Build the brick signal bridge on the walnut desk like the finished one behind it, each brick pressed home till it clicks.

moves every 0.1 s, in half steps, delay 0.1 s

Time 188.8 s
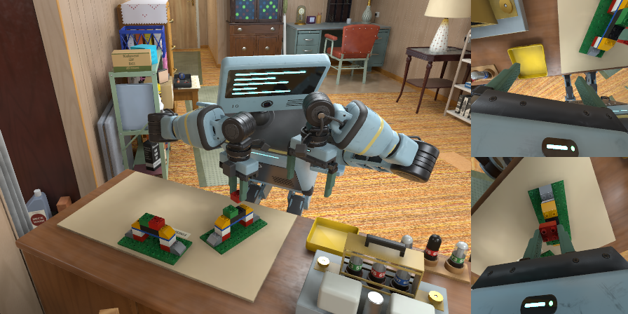C528 R504647460500600500569501427030e444610506 L550628448500600500431500572110e619610451

R500524500
hold
hold
hold
R493502495
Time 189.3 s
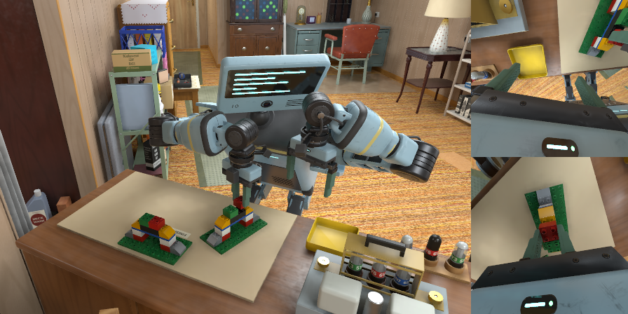C528 R505651459500600500569500428030e445613505 L550628448500600500431500572110e619610451

R488506488
R492512490
R497514495
R498510498
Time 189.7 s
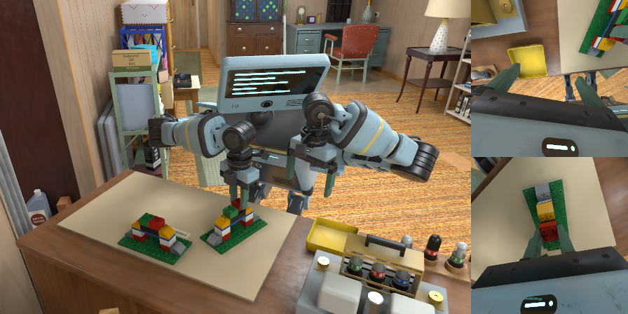C528 R503652458500600500569500428030e444614504 L550629448500600500431500572110e619610451

R496504499
R498504502
R499504504
R502504502500500500500
